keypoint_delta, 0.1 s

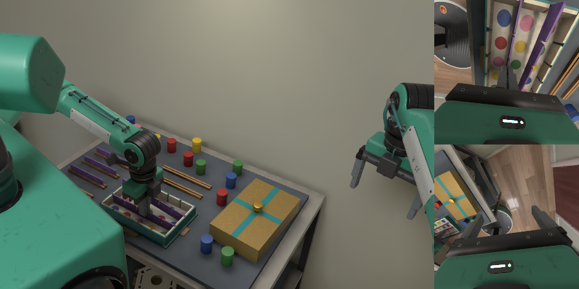R 355 542 611, 0 100 0, 72 0 -70, 110. L -155 807 815, -2 100 0, 52 1 85, 2. Base. Camera 858, 3 58 82, 100 -5 0

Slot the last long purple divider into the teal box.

R500500500500500500500500500 L498504501511500512494499484 B500500500
